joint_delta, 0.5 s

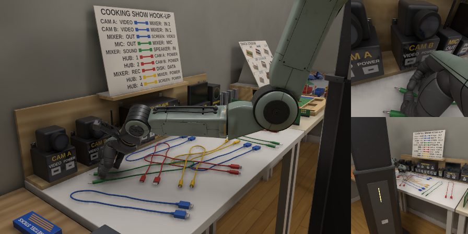R joints 31 9 79 -28 -55 87, 558 -357 5, 45 -3 -89, -15 -99 -5, 0, tips 23 43 129, 25 65 132, 8 52 83, -13 48 74. Torso joints 758. Base. Camera 624 500 426, -33 -90 -27, -94 35 -1

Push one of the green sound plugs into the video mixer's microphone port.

R500496550514459474500t503525484i506476482m500500494r500501495
